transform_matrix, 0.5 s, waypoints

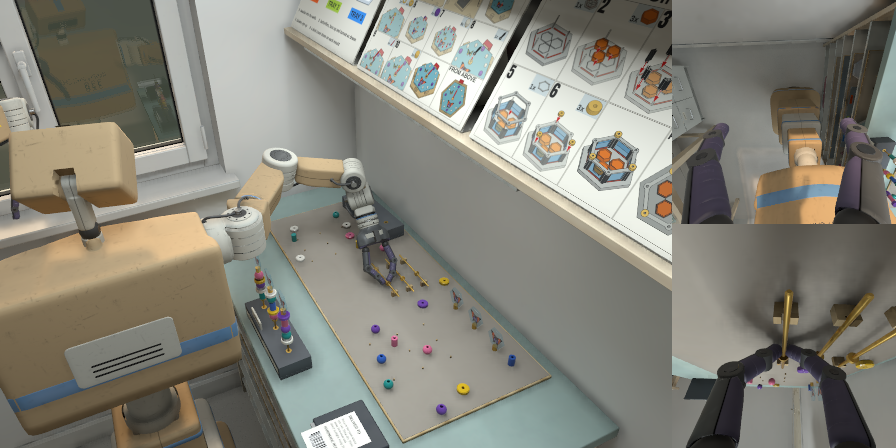R 81 -657 28, -62 1 -79, -1 -100 0, 2, tips 0 -10 146, 0 9 147. L 398 98 320, 0 0 -100, 0 -100 0, 126, tips 0 75 146, 0 -74 147. Base. Camera -953 -87 1001, 77 -32 -56, -42 -91 -5
right matrix: 0.788 -0.014 -0.615 0.081 -0.011 -1.000 0.008 -0.657 -0.616 0.001 -0.788 0.028; gripper: 0.002; thumb: 0.000 -0.010 0.146; index: 0.000 0.009 0.147
left matrix: 1.000 -0.001 -0.002 0.398 -0.001 -1.000 0.003 0.098 -0.002 -0.003 -1.000 0.320; gripper: 0.126; thumb: 0.000 0.075 0.146; index: 0.000 -0.074 0.147
base: 0.000 0.000 0.000

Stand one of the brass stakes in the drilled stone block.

right matrix: 0.843 -0.050 -0.536 0.109 -0.041 -0.999 0.029 -0.664 -0.536 -0.003 -0.844 0.063; gripper: 0.000; thumb: 0.000 -0.002 0.143; index: 0.000 0.000 0.142
base: 0.000 0.000 0.002
